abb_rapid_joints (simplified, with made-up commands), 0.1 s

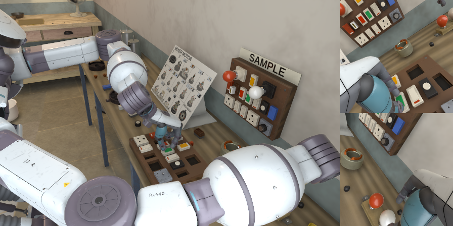R joints 127 63 -85 58 110 -66 -39, 869 -623 114, 0 1 -100, 87 50 1, 32, tips 21 21 153, 21 94 155, 9 54 93. L joints 132 2 -94 103 59 -93 102, 648 -265 78, 1 0 -100, -100 -2 -1, 4, tips 21 -40 153, 24 -76 155, 8 -54 92. Torso joints 293. Camera 314 -902 686, 39 74 -54, 90 -44 4
T_ROB_R: MoveAbsJ [127.3,63.1,-84.9,57.6,110.0,-65.9,-39.1], v10, fine, tool0;
T_ROB_R: g_MoveTo 32.4;
T_ROB_R: Set_thumb [21.0,21.4,153.3];
T_ROB_R: Set_index [21.4,94.5,154.8];
T_ROB_R: Set_middle [8.5,54.0,92.9];
T_ROB_L: MoveAbsJ [132.2,2.2,-93.7,102.7,59.2,-92.8,101.9], v10, fine, tool0;
T_ROB_L: g_MoveTo 4.2;
T_ROB_L: Set_thumb [21.2,-40.3,153.2];
T_ROB_L: Set_index [23.6,-75.8,155.1];
T_ROB_L: Set_middle [8.5,-54.1,92.0];
Set_torso [293.1];

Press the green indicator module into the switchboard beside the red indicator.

T_ROB_R: Set_thumb [21.1,21.1,153.3];
T_ROB_R: Set_index [21.2,94.8,154.8];
T_ROB_R: Set_middle [8.5,54.6,92.5];
T_ROB_L: MoveAbsJ [132.1,2.2,-93.8,102.7,59.1,-92.7,102.0], v10, fine, tool0;
T_ROB_L: g_MoveTo 4.9;
T_ROB_L: Set_thumb [21.3,-39.9,153.3];
T_ROB_L: Set_index [23.3,-75.7,155.0];
T_ROB_L: Set_middle [8.3,-54.2,93.0];
